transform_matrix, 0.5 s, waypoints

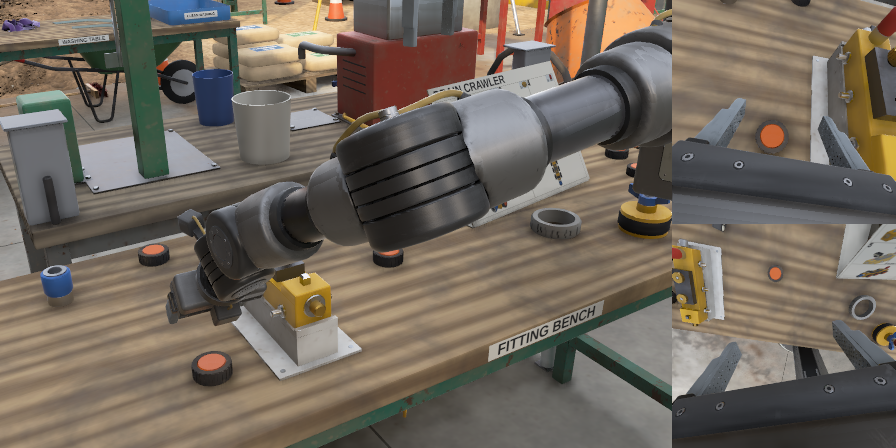R 507 52 1248, 0 0 -100, 0 -100 0, 110. L 585 507 932, 65 -32 -69, -45 -89 0, 88. Base. Camera -65 1060 1448, 55 -72 -42, -80 -60 -1
right matrix: 1.000 0.000 0.001 0.507 0.000 -1.000 0.000 0.052 0.001 0.000 -1.000 1.248; gripper: 0.110
left matrix: 0.618 -0.448 0.645 0.585 -0.310 -0.894 -0.324 0.507 0.722 0.001 -0.692 0.932; gripper: 0.088
base: 0.000 0.000 0.000

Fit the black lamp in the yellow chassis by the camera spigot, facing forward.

right matrix: 1.000 0.000 0.000 0.508 0.000 -1.000 0.000 0.051 0.000 0.000 -1.000 1.248
left matrix: 0.644 -0.409 0.646 0.578 -0.288 -0.913 -0.290 0.515 0.709 0.001 -0.706 0.856
